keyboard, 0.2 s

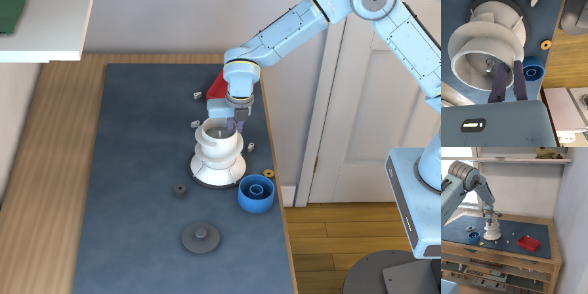R 81 1007 1133, 0 100 1, 99 0 15, 13. Base. Camera 1158, 3 69 72, 100 -4 0

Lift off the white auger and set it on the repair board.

> a1 f1 w1 x13
